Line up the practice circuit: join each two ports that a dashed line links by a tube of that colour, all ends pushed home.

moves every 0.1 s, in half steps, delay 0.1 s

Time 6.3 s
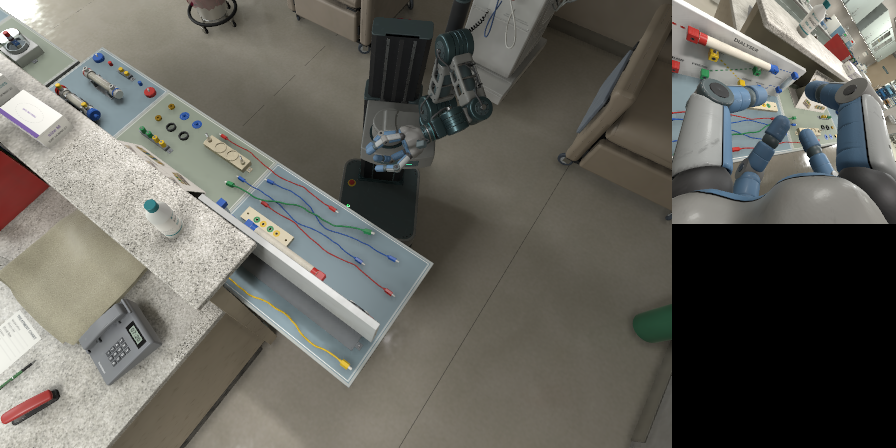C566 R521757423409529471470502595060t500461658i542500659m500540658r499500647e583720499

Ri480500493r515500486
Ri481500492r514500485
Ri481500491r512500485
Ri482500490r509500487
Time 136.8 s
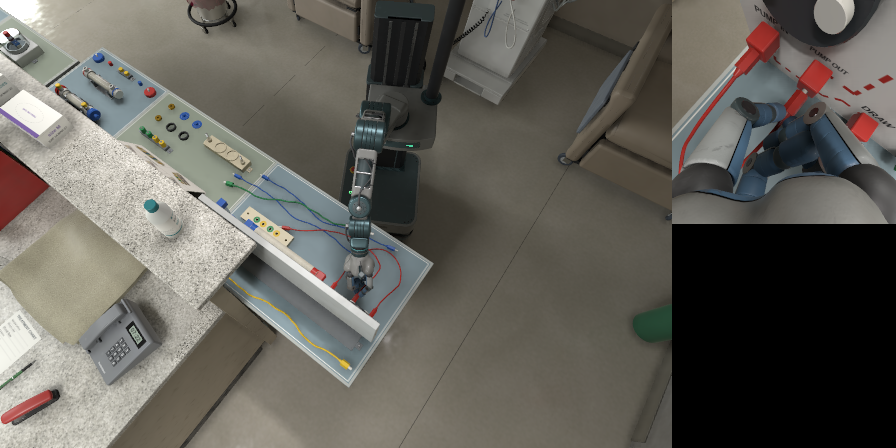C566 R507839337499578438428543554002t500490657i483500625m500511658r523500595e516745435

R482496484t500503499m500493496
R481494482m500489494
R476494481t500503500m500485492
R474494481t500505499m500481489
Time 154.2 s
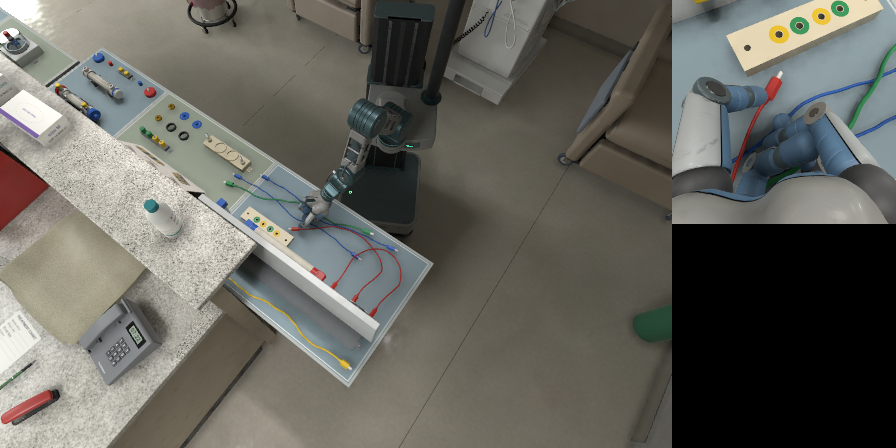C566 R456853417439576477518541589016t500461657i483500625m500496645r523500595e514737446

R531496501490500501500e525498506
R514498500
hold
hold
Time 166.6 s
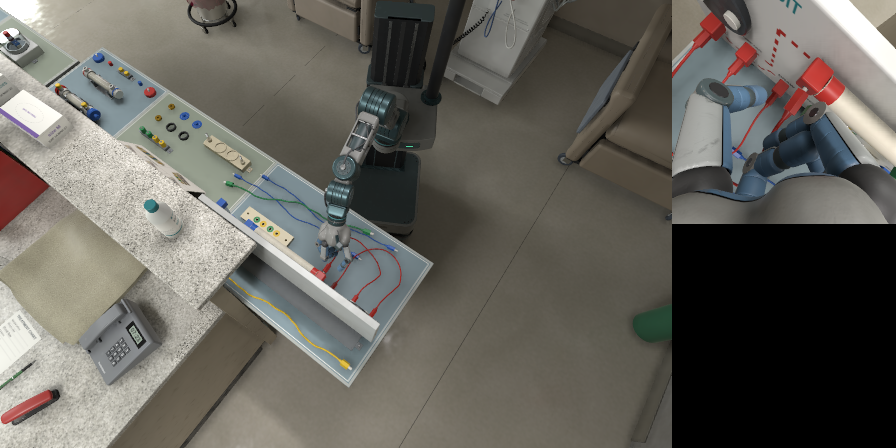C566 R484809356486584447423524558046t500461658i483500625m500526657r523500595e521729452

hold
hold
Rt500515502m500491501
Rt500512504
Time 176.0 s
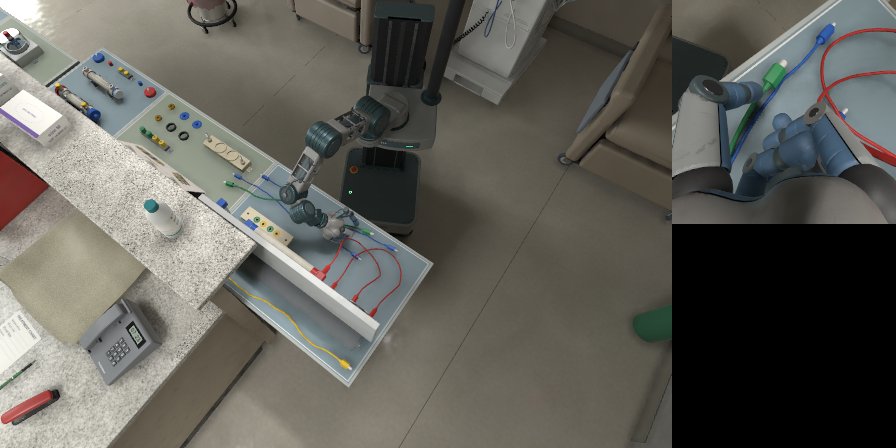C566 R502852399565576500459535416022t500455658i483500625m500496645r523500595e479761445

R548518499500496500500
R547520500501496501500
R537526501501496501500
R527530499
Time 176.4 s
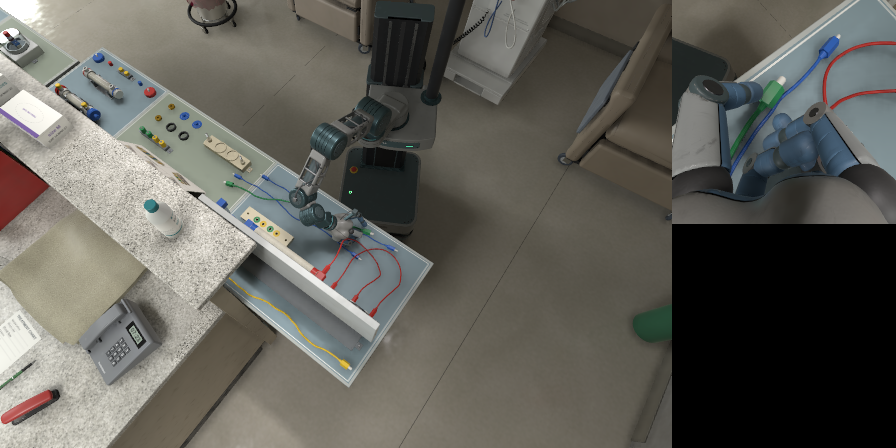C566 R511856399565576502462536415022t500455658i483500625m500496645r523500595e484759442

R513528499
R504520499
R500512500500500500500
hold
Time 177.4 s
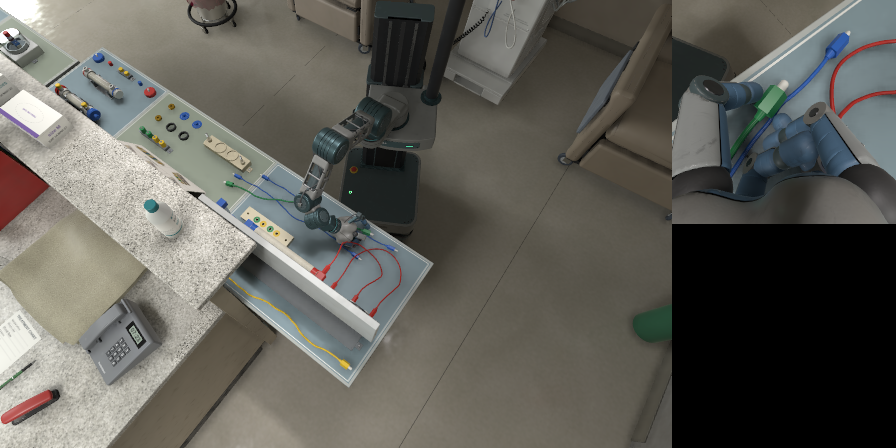C566 R513862399565576503462536415019t500458658i483500625m500496645r523500595e485762439

Rt500512503m500492493
Rt500512503m500489491
Rt500518499m500492493
Rt500524495m500489490
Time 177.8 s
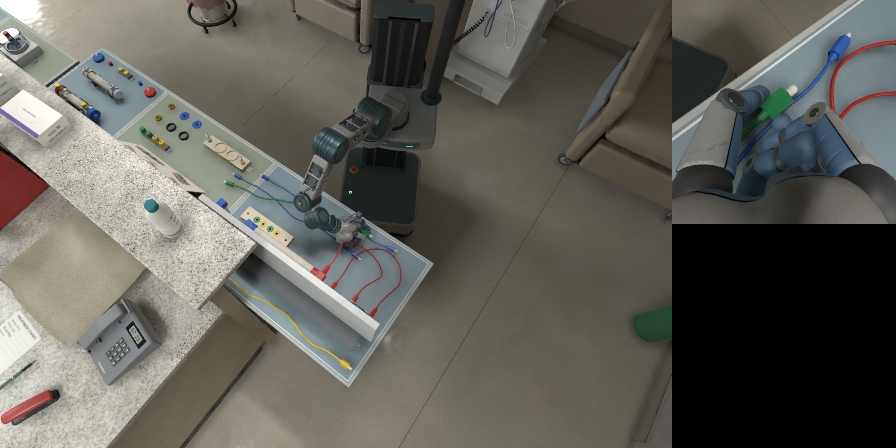C566 R513861399565576503463536415012t500465666i483500625m500496645r523500595e485762439

Rm500485487
Rm500485486
hold
hold
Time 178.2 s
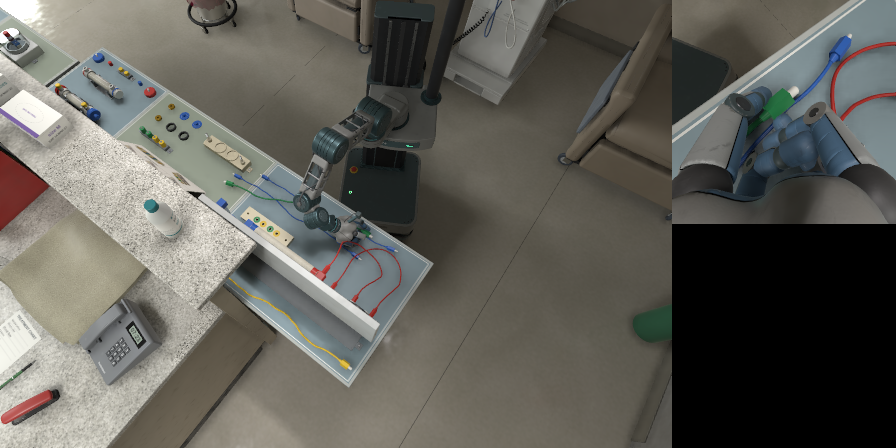C566 R513861400566575504463537415011t500467667i483500625m500497645r523500595e485762439

R500492497499500501500
R499476499500500500500
R497454500500504500500m500485486
R489438500499510501500
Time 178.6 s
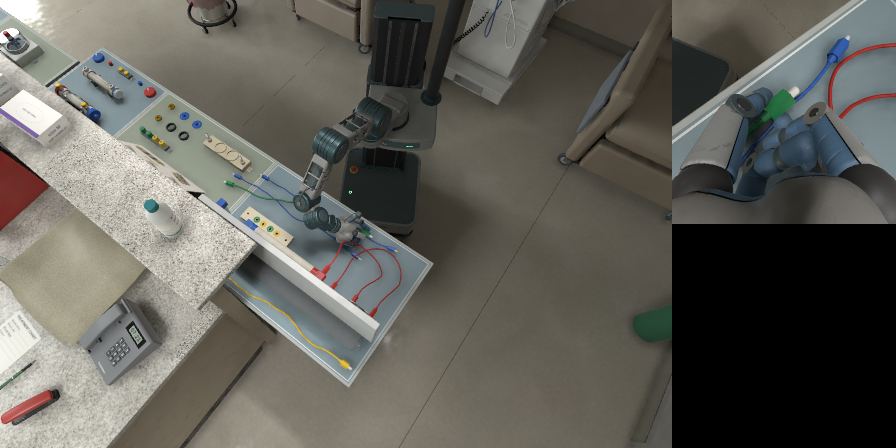C566 R513859399566575504463537415010t500469667i483500625m500498646r523500595e485761440

R479432498499520501500
R470434498499530501500
R463446496499536501500
R463458496499538501500
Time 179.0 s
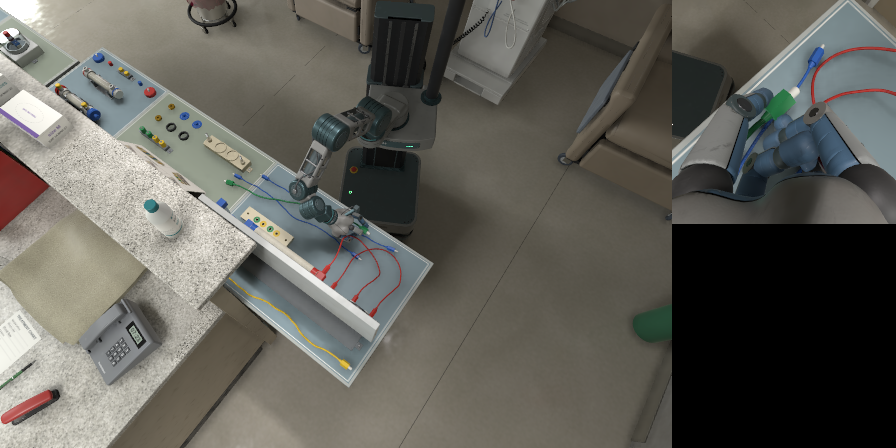C566 R509846399565576495451536420010t500469667i483500625m500498646r523500595e486750446

R463480493498538504500
R463496493498538504500
R463500493500538503500
R466492491500538503500
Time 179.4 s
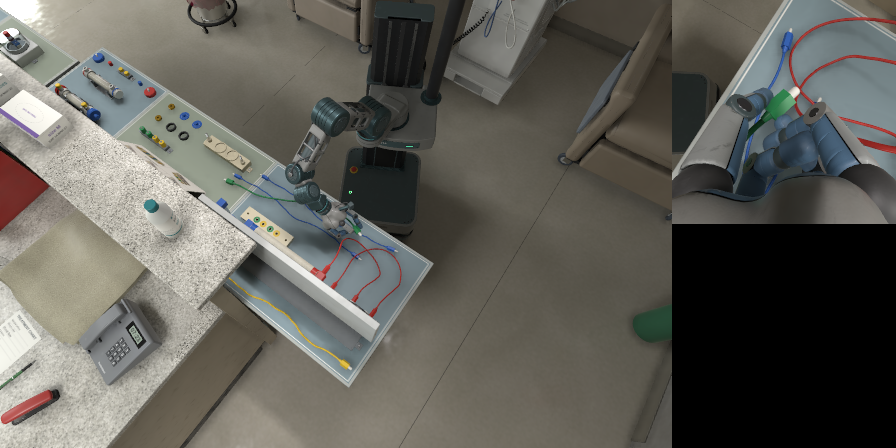C566 R502841397559577477431533436010t500469667i483500625m500498646r523500595e486743454

R471476486498538504500
R475464485498538504500
R474458484498538504500
R472458482501538504500
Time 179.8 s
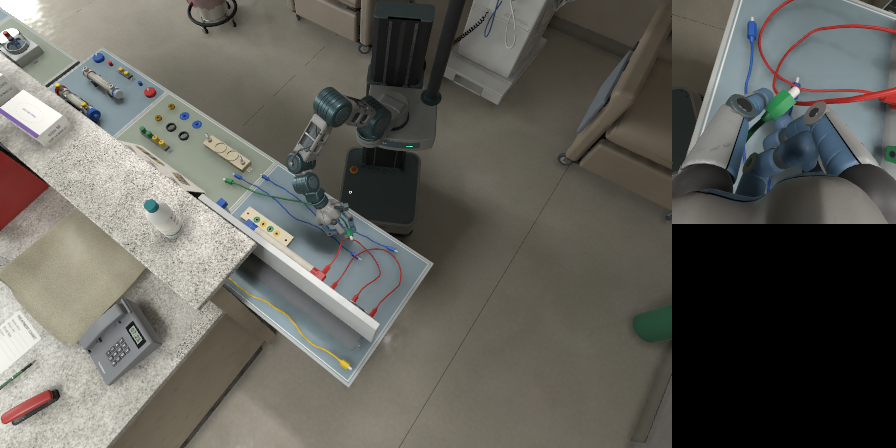C566 R495837394548578461415531458010t500469667i483500625m500498646r523500595e488737459

R475466479501538504500
R476476481501538504500
R474492481500538503500
R472504479500538503500
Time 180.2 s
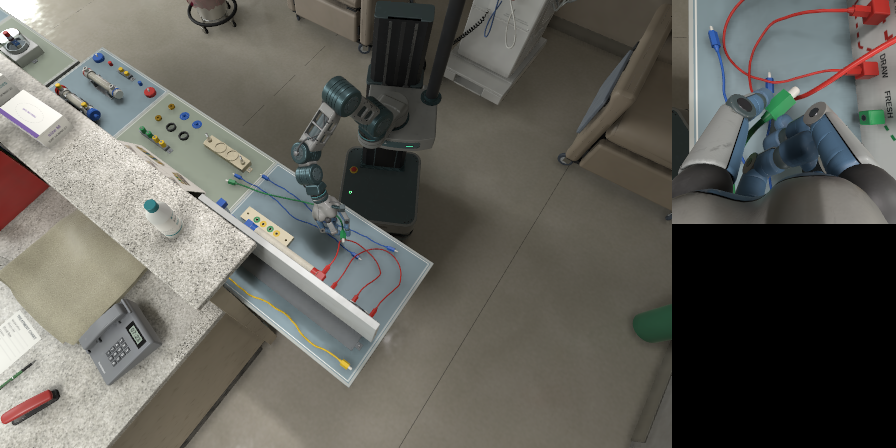C566 R489830390534580450406529483010t500469667i483500625m500498646r523500595e496731463

R472518479501538504500
R474528478501538504500
R471538478501538504500
R468544475501538504500
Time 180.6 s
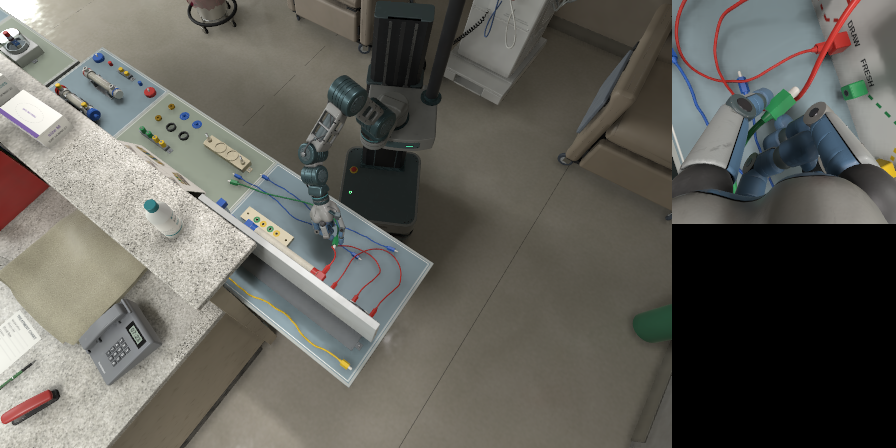C566 R483833385517581443404527509010t500469667i483500625m500498646r523500595e500730462

R465550469503538506500
R459552462503538506500
R456546456503530503500
R459536454501518501500
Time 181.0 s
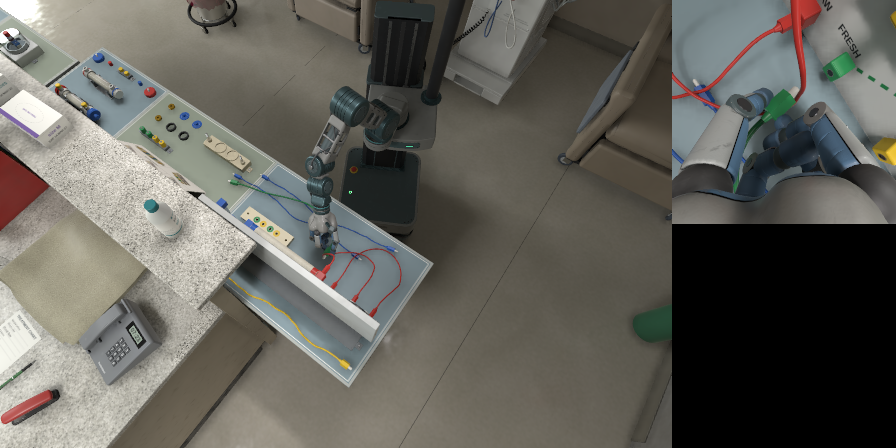C566 R475843379500582442409524535010t500469667i483500625m500498646r523500595e501735454

R469524461
R478514471499504501500
R486506485
hold
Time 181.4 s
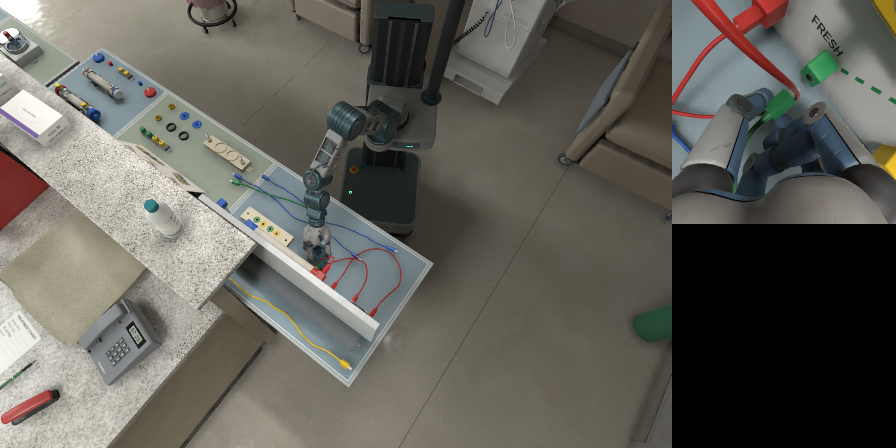C566 R468848371494582443413523542010t500469667i483500625m500498646r523500595e498742447

hold
hold
hold
R499502490503502494500
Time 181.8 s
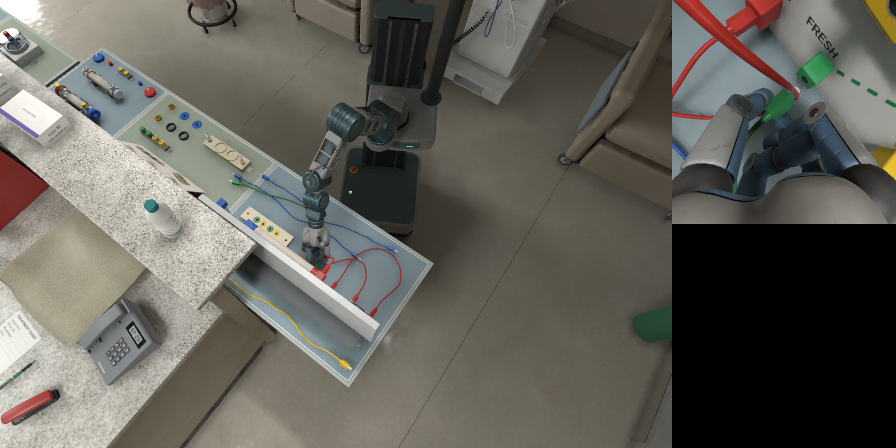C566 R467849370494582443413523543010t500469667i483500625m500498646r523500595e498742447

R496502484506506492500
R492502483
R493500487
R493500490499500499500
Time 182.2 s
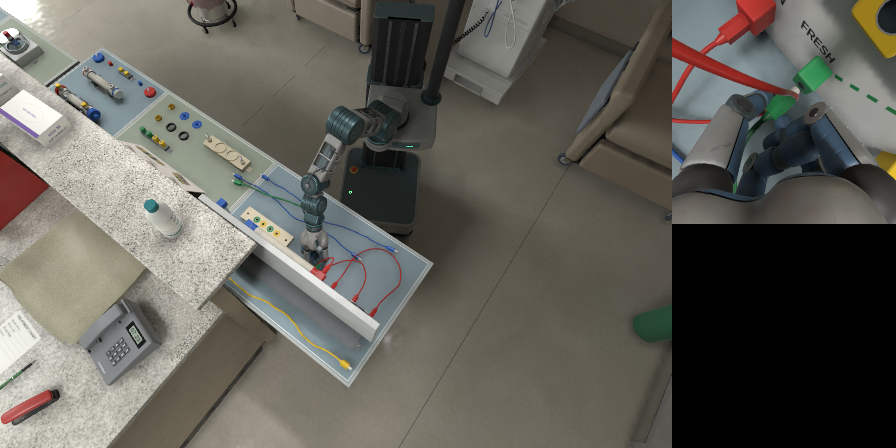C566 R466849367495584445415525546010t500469667i483500625m500498646r523500595e497744445

R492500491
R495500494
hold
hold
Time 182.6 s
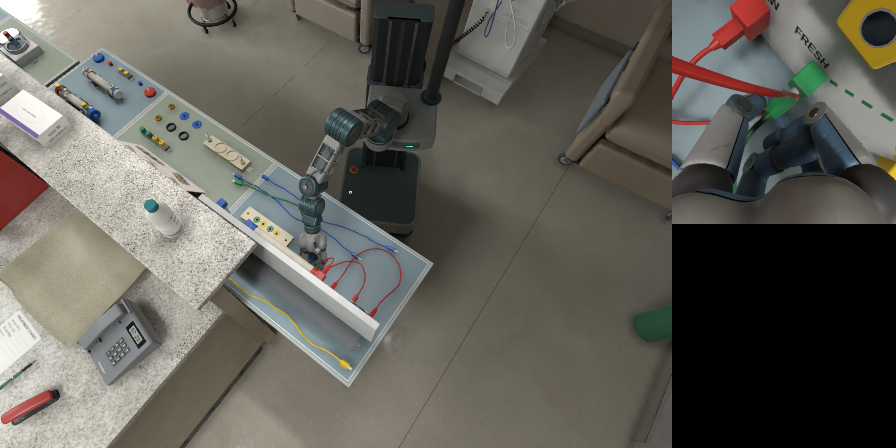C566 R465849366496583445415526545010t500469667i483500625m500498646r523500595e496745445

hold
R497500497
R495498494
R493498490
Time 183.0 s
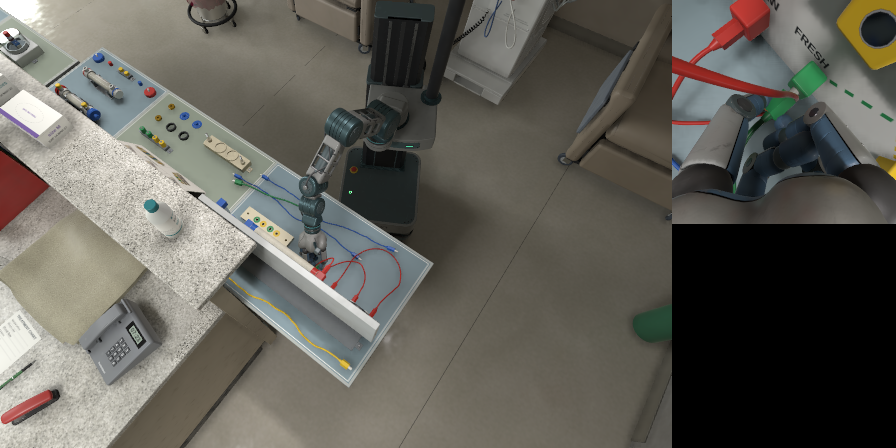C566 R465849366496583445415526545010t500469667i483500625m500498646r523500595e496745445

R492498488
hold
hold
hold
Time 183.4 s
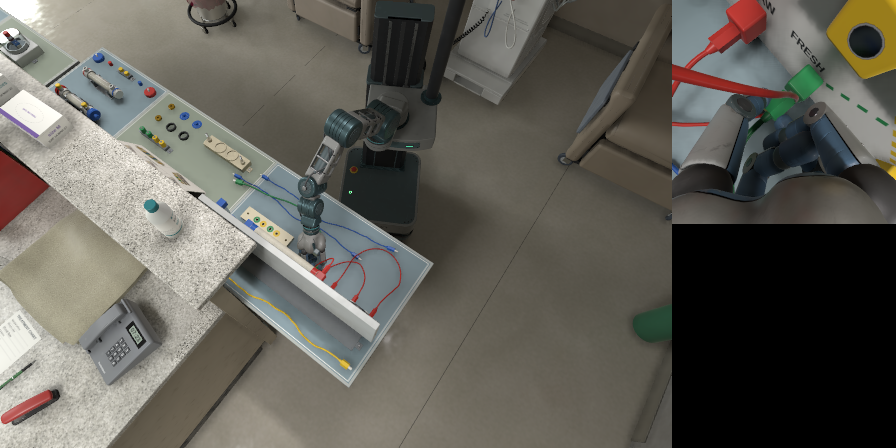C566 R464849365496583445415526545010t500469667i483500625m500498645r523500595e496746444

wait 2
Rt500488498m500514507
Rt500488497m500513505
Rt500488497
Rt500488496m500514506
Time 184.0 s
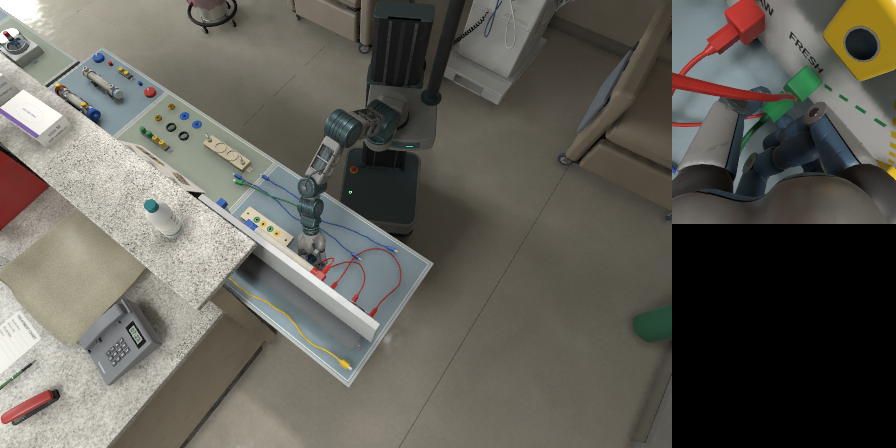C566 R464849364496583445415526545023t500463665i483500625m500505649r523500595e496746444

Rt500494496m500516507
Rt500501496m500516506
Rt500506497m500510504
Rt500506498
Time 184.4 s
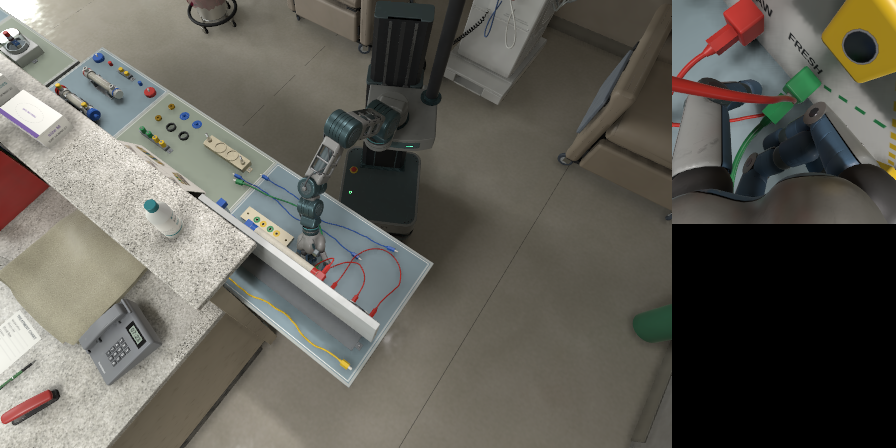C566 R464849364496583445415526545049t500454660i483500625m500522656r523500595e496746444

Rt500504499
Rt500502499
hold
hold
R508500509
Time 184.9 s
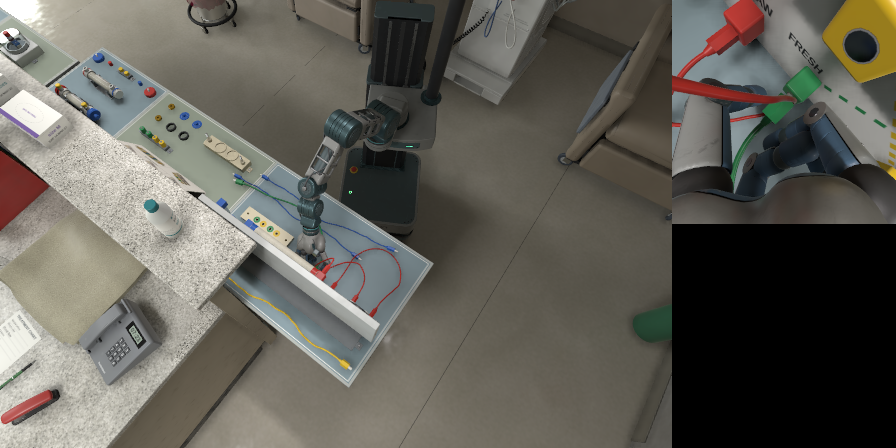C566 R464849364496583445415526545047t500461658i483500625m500526657r523500595e496746444

R516500517
R522498518501508501500
R524494511501516501500
R525494501503522503500
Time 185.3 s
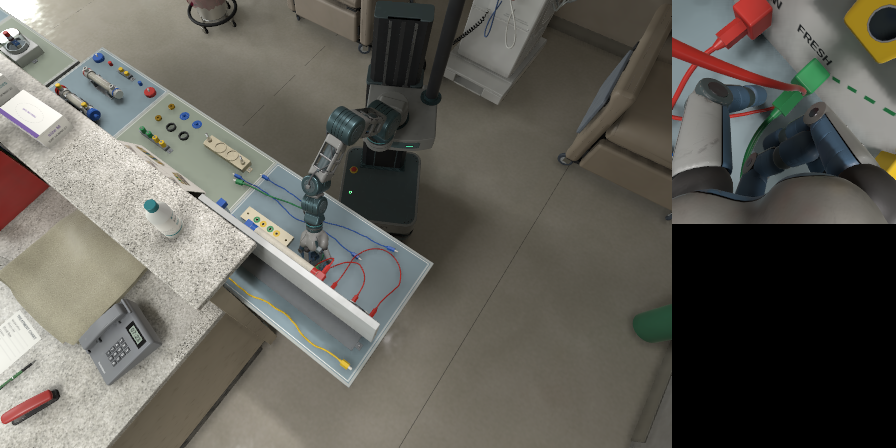C566 R467849367494583445416526548047t500461658i483500625m500526657r523500595e498744445

R520494495503522503500
R511496495501514501500
Rt500501500
hold
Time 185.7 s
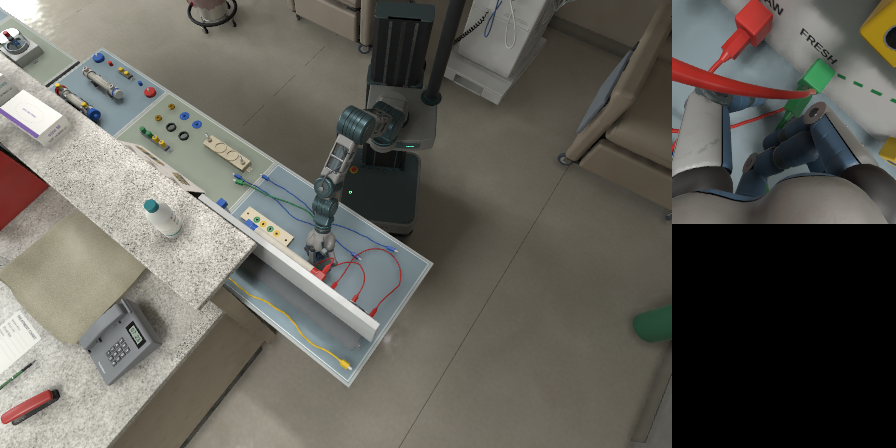C566 R470848366486584447423524559047t500461658i483500625m500526657r523500595e506741443

hold
hold
Rt500515503m500491501
Rt500512504
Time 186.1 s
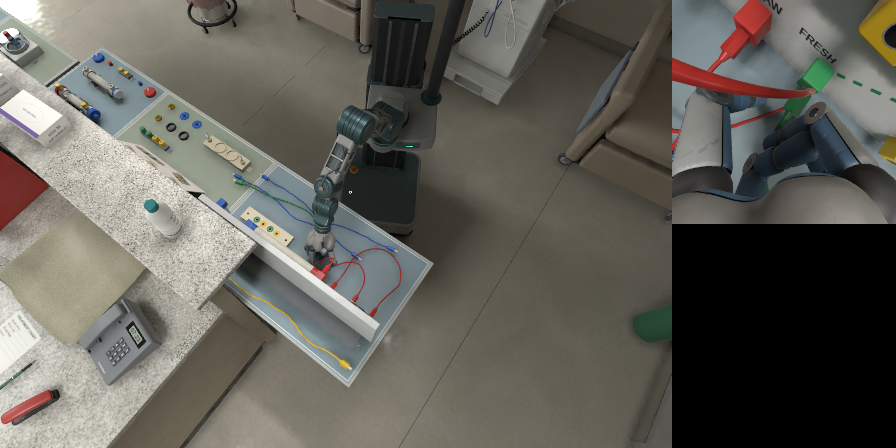C566 R470848366486584447423524559045t500462658i483500625m500526657r523500595e506741443

Rt500514503m500491501
Rt500520497m500490499
Rt500518496m500489498
Rt500513496
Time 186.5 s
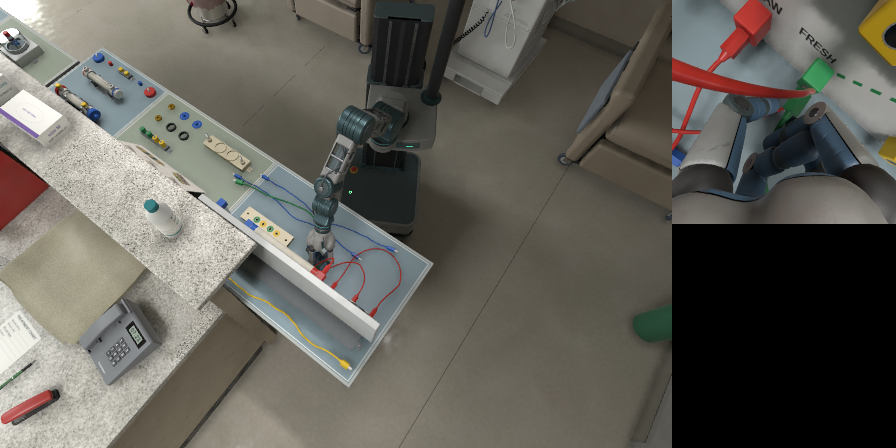C566 R470848366486584447423524559012t500483660i483500625m500515658r523500595e506741443

Rt500505498m500490497
Rt500508496m500486494
Rt500511494m500483492
Rt500515491m500481489
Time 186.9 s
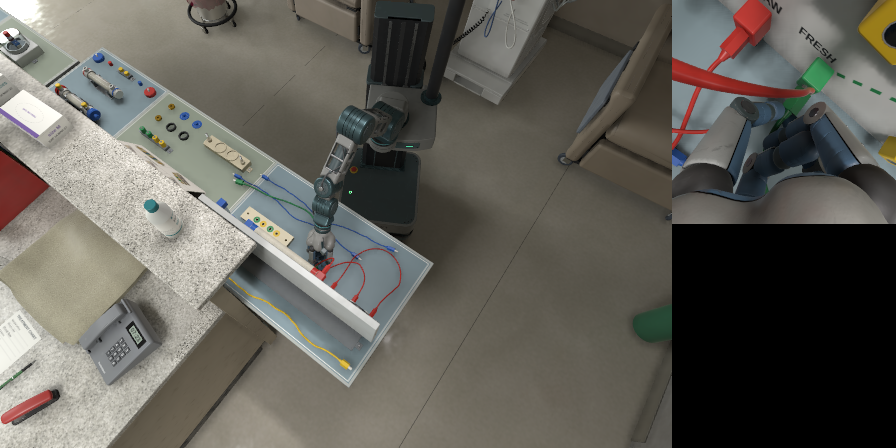C566 R470848367486584447423524559004t500488659i483500625m500511658r523500595e506741443

Rt500518489
Rt500522486
Rt500525484m500481489
R499500496
R496498490
R492496486
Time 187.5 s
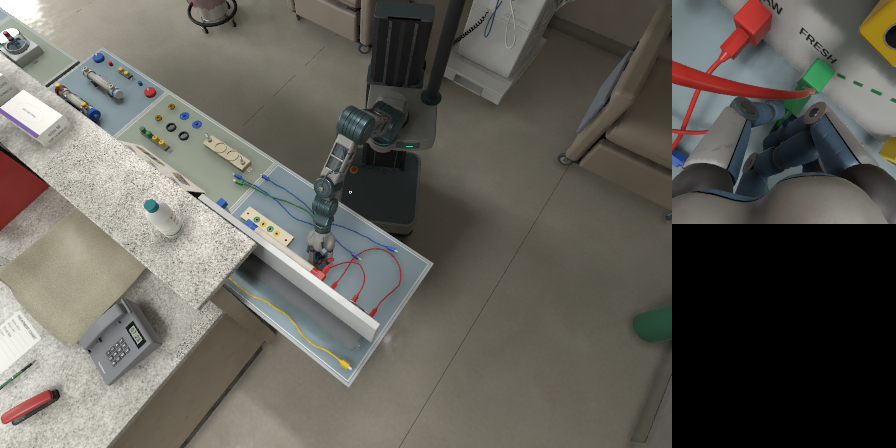C566 R470848366486584448423524559004t500488658i483500625m500511658r523500595e506741443

R488494484
R485494484t500505498m500495498
R484494483t500508496m500491496
R482492481t500511494m500488493
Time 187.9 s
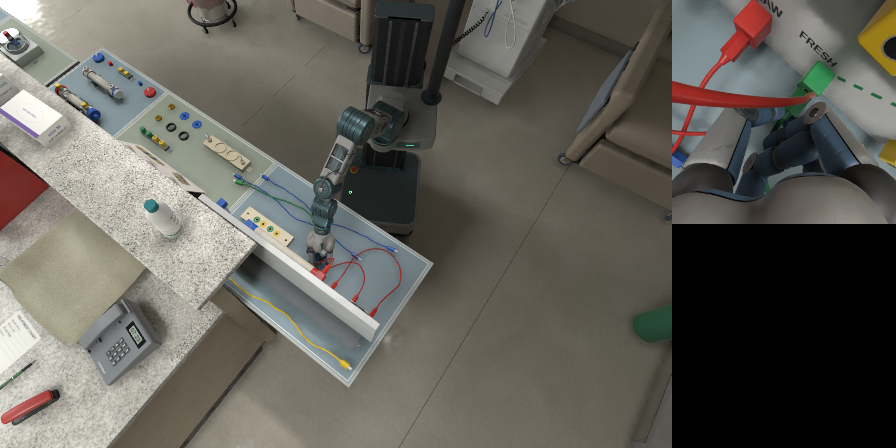C566 R470848365487585449423524559004t500488658i483500625m500512658r523500595e505742443

R481492480t500514492m500485491
R478492477t500517490m500482489
R477492475t500520489
hold
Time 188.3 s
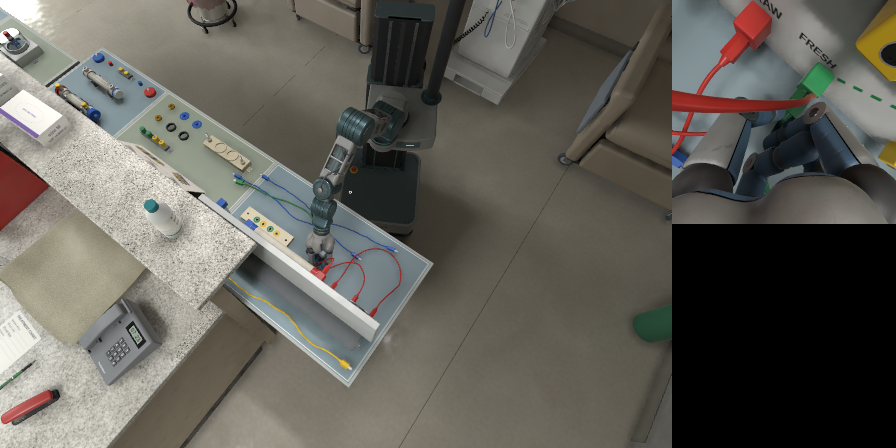C566 R470848365488585449423524559004t500489658i483500625m500512657r523500595e505743442

R477492475
R479492481
R485494487
R490496493
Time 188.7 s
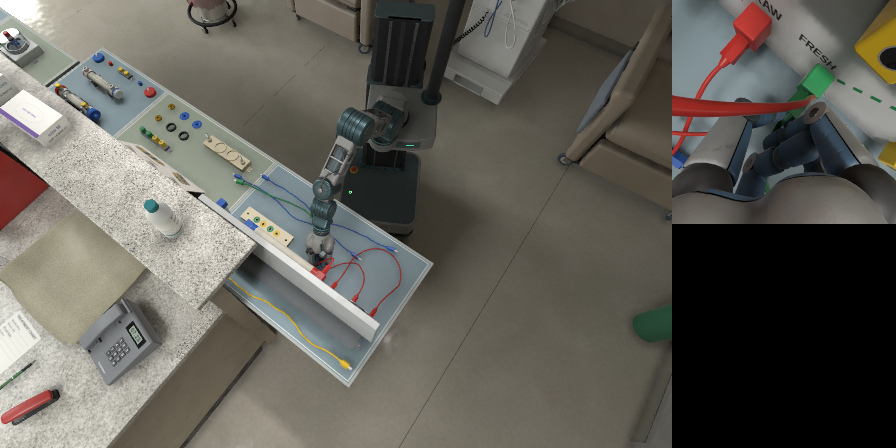C566 R470847365488585449423524559004t500490658i483500625m500513658r523500595e505743442

R493498496
R493498498
R493496498t500504498m500490497
Rt500506496m500488497
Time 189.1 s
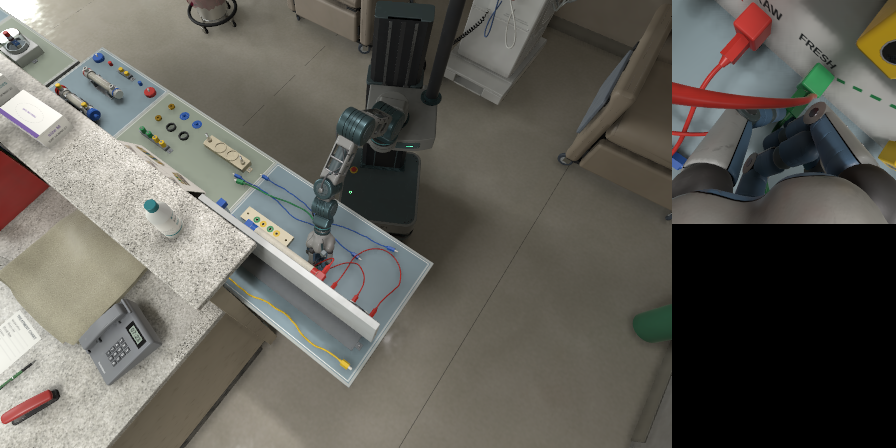C566 R470848365487584448423524559004t500490658i483500625m500513658r523500595e505742443

Rt500508495
Rt500511493m500486495
R495498494t500516490m500483491
R492496491t500520487m500483490
R489494488
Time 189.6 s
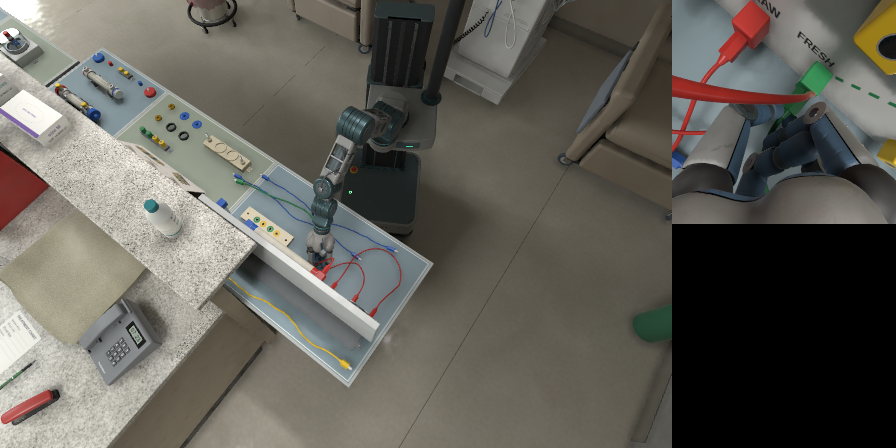C566 R470848365487584448423524559004t500487659i483500625m500510659r523500595e505742443

R486494485
R485492484
R482492481t500506498m500496498
R482492478t500510497m500494496
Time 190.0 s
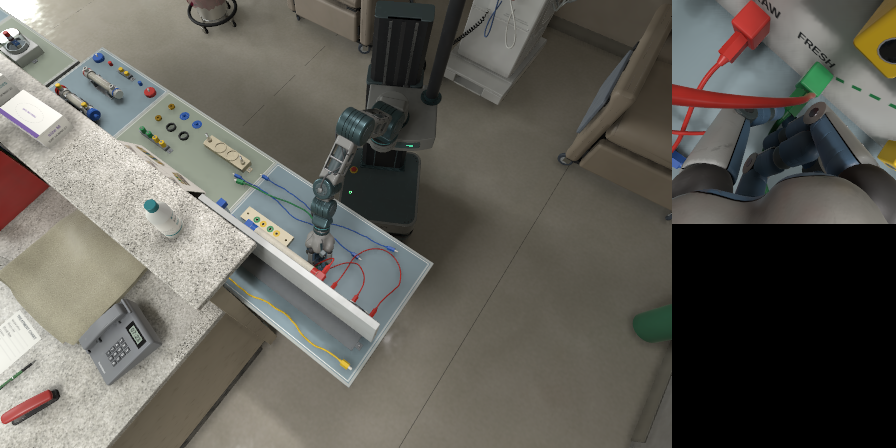C566 R470848365487585449423524559004t500488658i483500625m500510658r523500595e505742442

R479492475t500514495m500491494
R477492475t500517493m500487492
R472490474t500518491m500482490
R470490474t500518489m500482491
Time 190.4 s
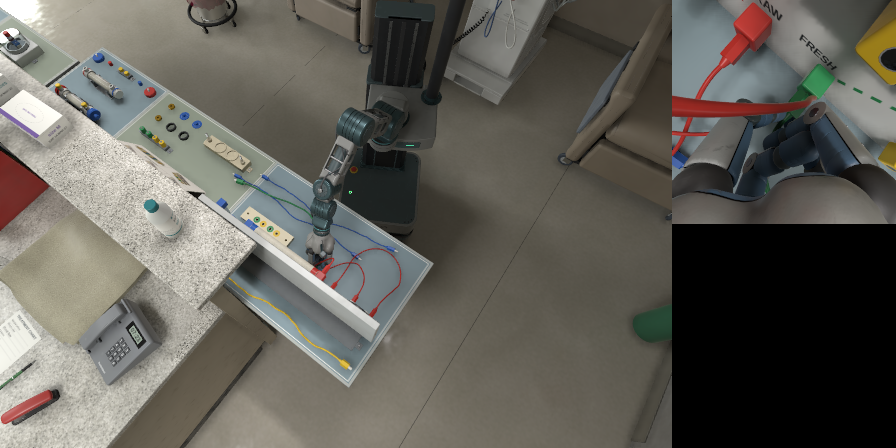C566 R470847365488585449423524559004t500491658i483500625m500514658r523500595e505743442

R468492475
R470492477
R476494484
R483496491
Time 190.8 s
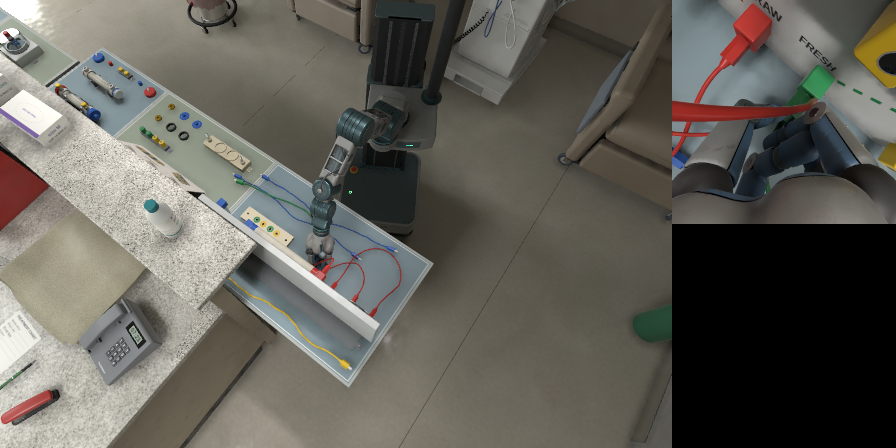C566 R470847364488586450423524559004t500491658i483500625m500514658r523500595e505743442

R489498497
R494500500
R494500500t500502497m500488496
Rt500503496m500488497
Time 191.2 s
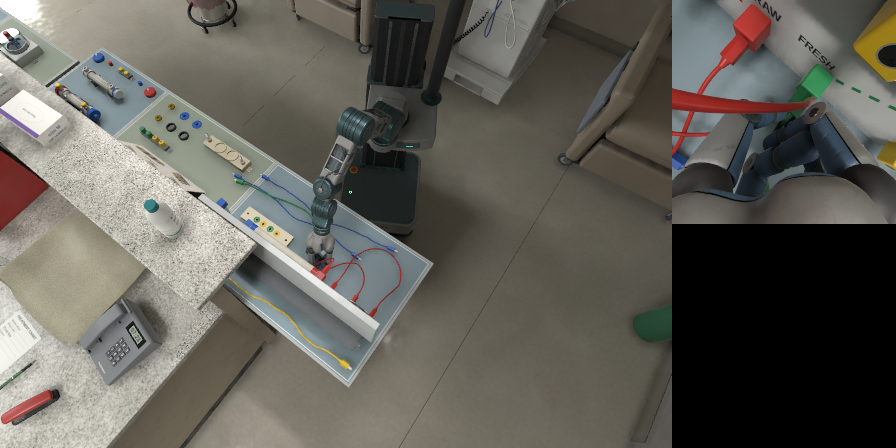C566 R470847365487584448423524559004t500491658i483500625m500514658r523500595e505742443

Rt500504494
Rt500509492m500486495
R499498496t500514490m500484492
R500496494t500488497m500509500
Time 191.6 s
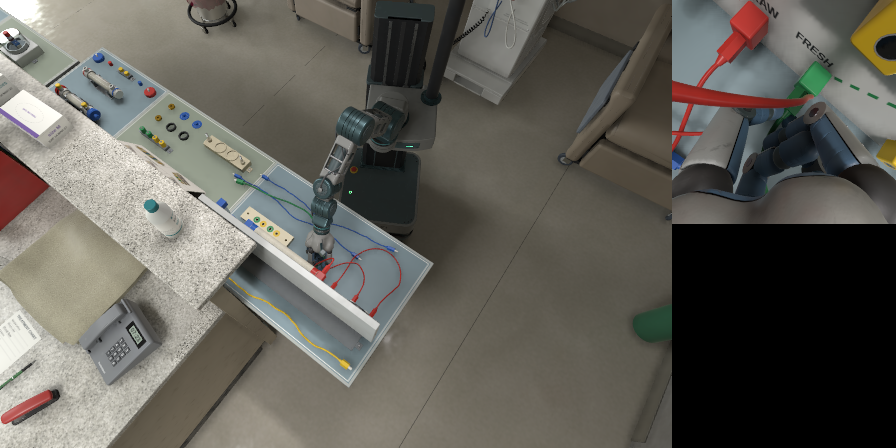C566 R469848365486584448423524559004t500486657i483500625m500509658r523500595e505742443

Rt500488497m500509501
Rt500488497m500509501
R499498499500500500500t500480501m500509500
R494500500t500483503m500509500
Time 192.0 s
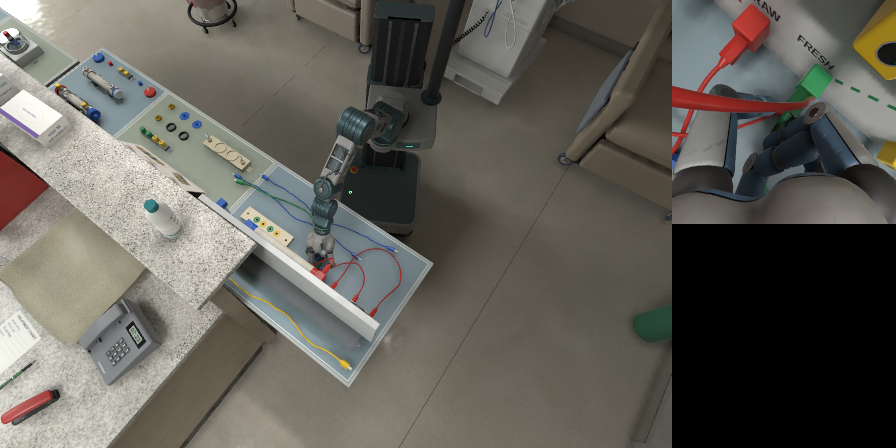C566 R470847365486584448423524559021t500475654i483500625m500515658r523500595e506742443

Rt500488504m500509500
Rm500510500
Rt500501501m500505500
Rm500502500
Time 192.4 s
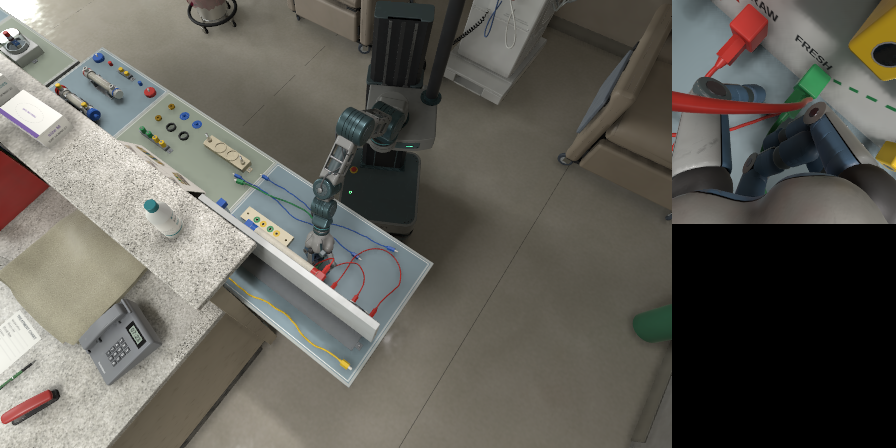C566 R469847365486584448423524559047t500459658i483500625m500525658r523500595e505742443

Rm500499500
Rt500501500
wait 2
R508504506
R512506510
